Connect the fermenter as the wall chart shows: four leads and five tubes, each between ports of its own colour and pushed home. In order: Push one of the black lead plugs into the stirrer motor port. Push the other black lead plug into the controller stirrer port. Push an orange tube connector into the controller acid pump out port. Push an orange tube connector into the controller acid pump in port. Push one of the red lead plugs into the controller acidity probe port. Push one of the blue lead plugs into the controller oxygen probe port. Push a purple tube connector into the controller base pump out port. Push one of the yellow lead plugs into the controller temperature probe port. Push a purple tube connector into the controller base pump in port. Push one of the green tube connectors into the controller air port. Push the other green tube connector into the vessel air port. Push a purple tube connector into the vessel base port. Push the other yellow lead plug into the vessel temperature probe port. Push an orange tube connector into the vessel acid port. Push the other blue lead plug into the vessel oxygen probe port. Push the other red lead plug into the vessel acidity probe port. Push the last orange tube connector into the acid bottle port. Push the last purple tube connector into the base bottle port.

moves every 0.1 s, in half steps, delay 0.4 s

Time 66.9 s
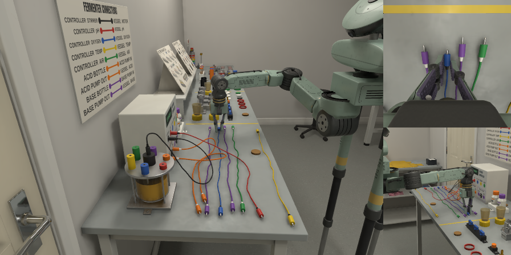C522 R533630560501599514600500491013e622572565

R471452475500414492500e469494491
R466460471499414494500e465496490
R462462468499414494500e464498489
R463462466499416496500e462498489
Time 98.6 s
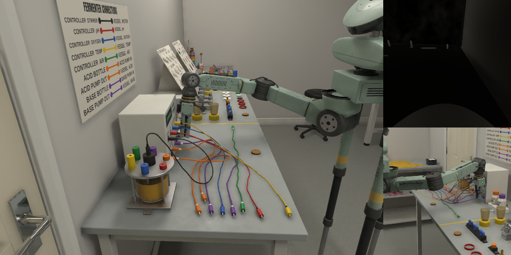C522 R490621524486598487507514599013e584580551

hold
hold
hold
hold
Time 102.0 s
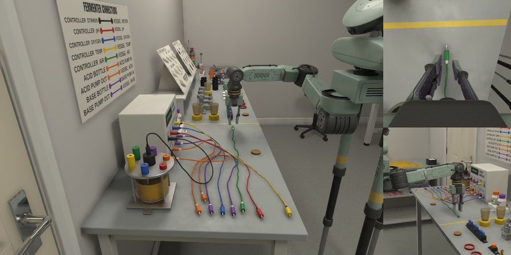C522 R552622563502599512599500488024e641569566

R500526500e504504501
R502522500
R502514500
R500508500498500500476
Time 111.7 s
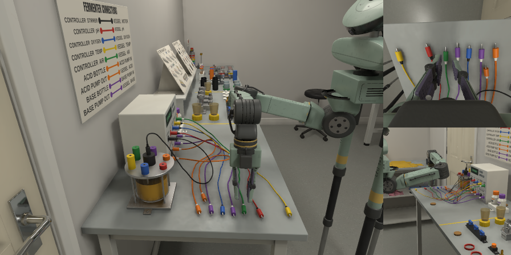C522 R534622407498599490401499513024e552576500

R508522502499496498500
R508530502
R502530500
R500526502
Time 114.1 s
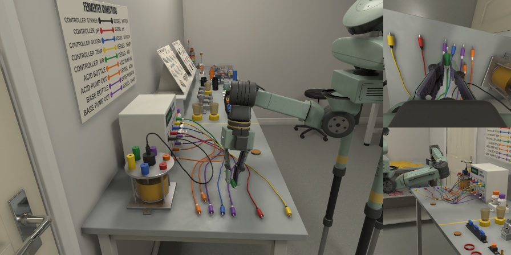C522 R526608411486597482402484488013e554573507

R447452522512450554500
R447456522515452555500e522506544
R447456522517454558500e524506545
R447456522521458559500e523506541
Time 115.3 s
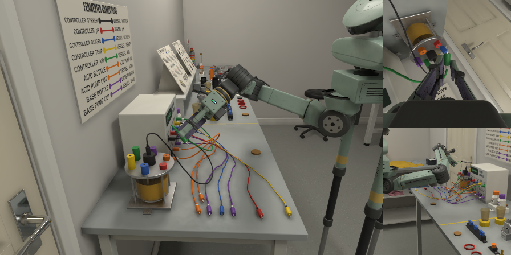C522 R491578426425551458514450415013e567575532

R401494536518496544500
R417526519508498525500
R438552501
R462558489
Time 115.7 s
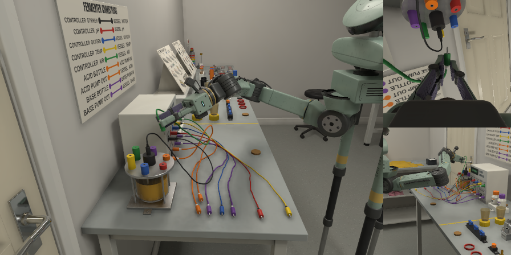C522 R476571433415527456542484410013e570577537

R476546490
R489524495
hold
R500500500
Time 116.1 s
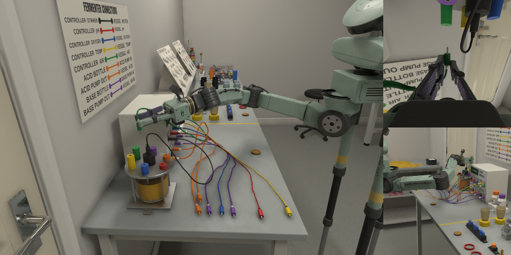C522 R459575437412513455546502411013e567585535

hold
R500502500
R500506500502500500500
R500510500503500503500
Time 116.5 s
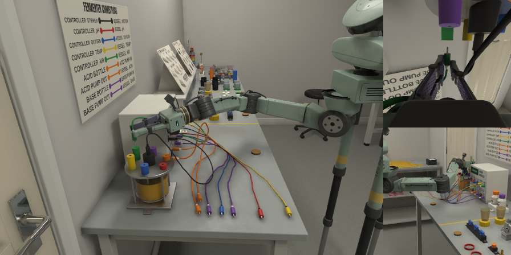C522 R456581436412513455545501411013e565590533

R500512500
R500512500
R500512500
R500512500
R500512500
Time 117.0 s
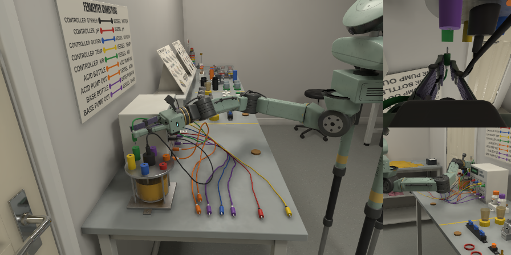C522 R456582436411513455545502411013e565591533

R500512500
R500514500
R500518500
R500520500
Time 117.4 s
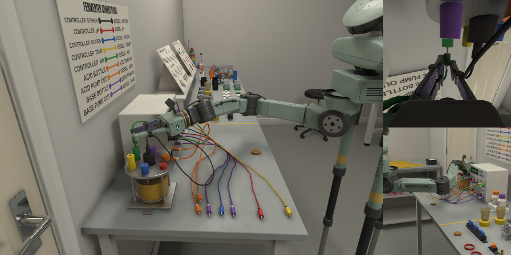C522 R456584436411512455545503411013e565593533

R500518500
R500522500
R498526500
R498530500
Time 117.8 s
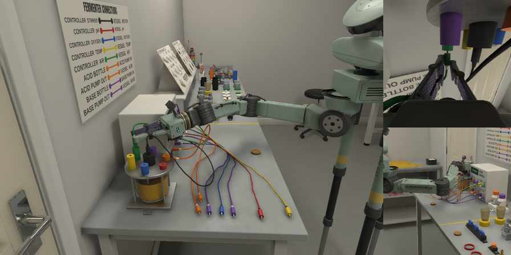C522 R456586436411512455545503411013e565595533

R498528500
R498530500
R498534500
R498504500501500496500
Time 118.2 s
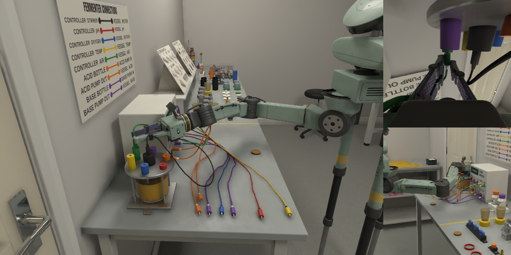C522 R456587436411510455545503411013e565597533

hold
hold
hold
hold
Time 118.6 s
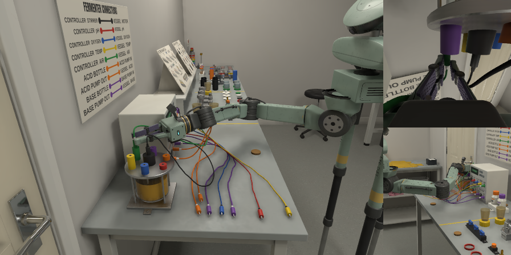C522 R456588436411509455545503411013e565599533

hold
R500500498500500498511
hold
R500500500500500498500
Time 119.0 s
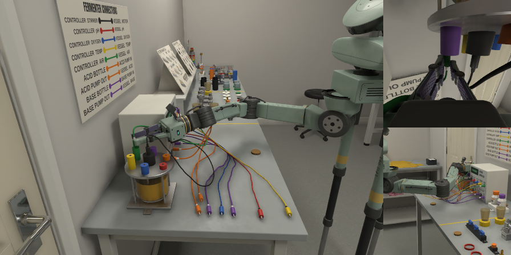C522 R456588436411511455545503411013e565597534

hold
hold
R500500500
R515496508
R544490521
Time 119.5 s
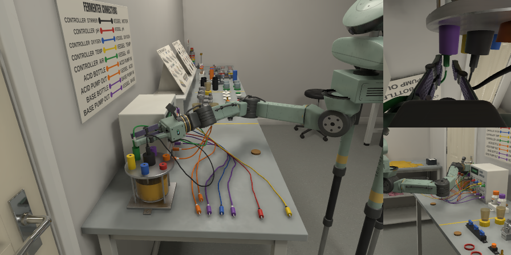C522 R456588436411512455545503411024e565596533

R575486539497502495500
R601486551490502483500
R614492556481504467500
R622498558474506453500
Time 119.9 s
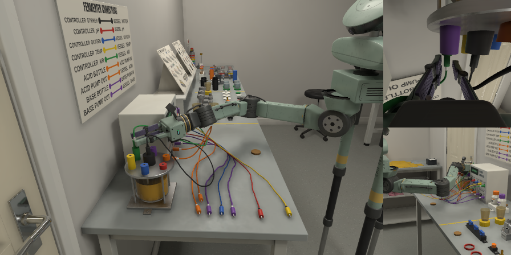C522 R457588436411513455545503411024e566596534

R627506555467512439500
R630514550464518429500
R627524535464524426500
R626534522465530422500
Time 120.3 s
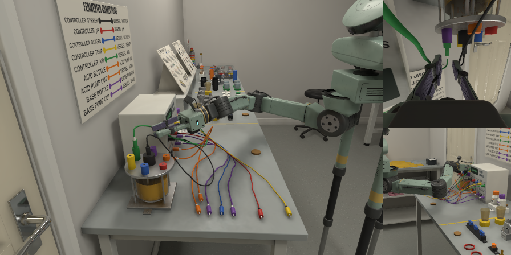C522 R475585446412519456543492410024e577592547

R620540498466538420500
R606542468470544421500e479444476
R580536431477548425500e440420442
R552526404481554424500e408410406
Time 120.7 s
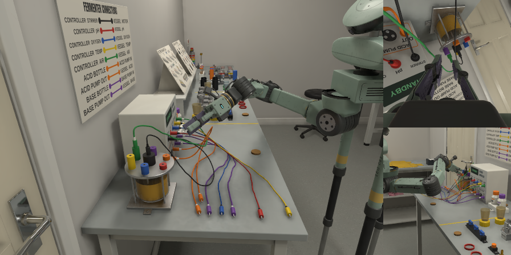C522 R501588456422546458520455413024e592584557

R524514384487558427500e391414373
R504506373492562430500e378448347
R493504369497564436500e376490330
R482512370501562443500e394510324
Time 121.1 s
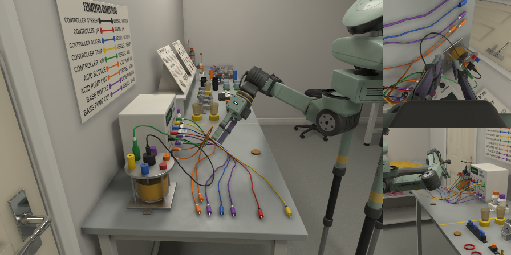C522 R523595451443575465466440428024e589574553

R464528386506558450500
R440546416510552457500
R429566454509540469500
R438584483507526481500e476540445
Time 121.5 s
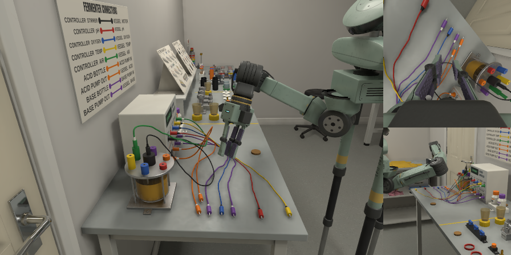C522 R525597426474594477416466458024e565563524

R459586500502514492500e485540486
R481574504e492534508
R495550503
R500524502
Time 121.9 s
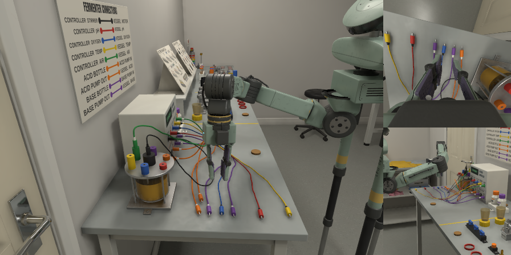C522 R515606408499599489400498491024e553567494

R500504502
hold
hold
R498514500498500501500
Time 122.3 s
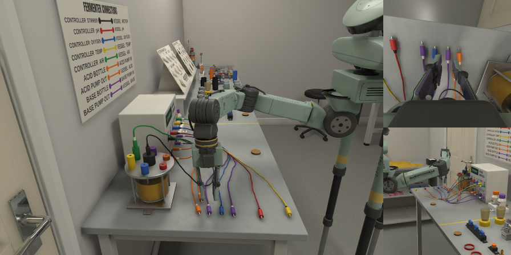C522 R509621408502599490400502498024e551574492

R498528501497498503500
R498536501
R500532502
R500526500
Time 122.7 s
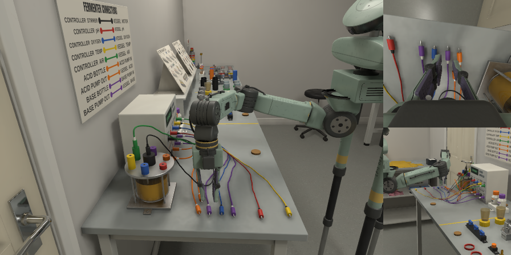C522 R509621408502599490400501498024e551574493

R500522500
R500514500
R500510500500500500476
hold
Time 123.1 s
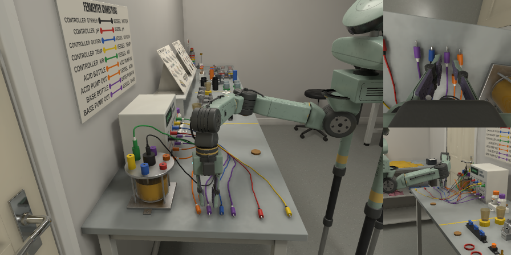C522 R509627408500599489400500497024e550578495

hold
hold
hold
hold
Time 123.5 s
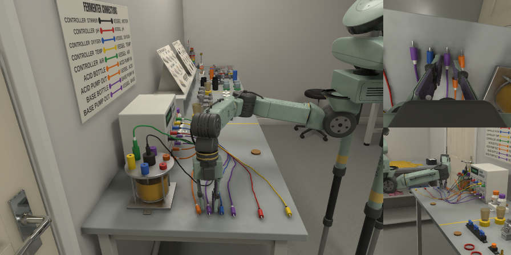C522 R509631408500599488400500497023e550580495

R500496500
R500472500e504478499
R498444501500500502500e507466498
R488416514498500510500e512456511
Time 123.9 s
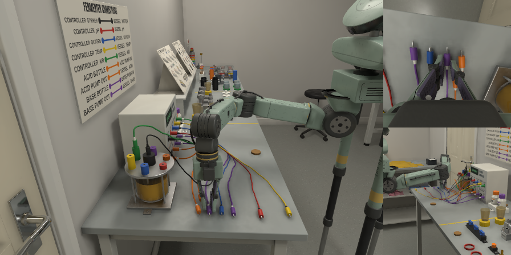C522 R509631408500599489400500497013e550580495

R477406527496498517500e518454529
R468414538494484532500e523454549
R465430541497468547500
R468444538501456554500
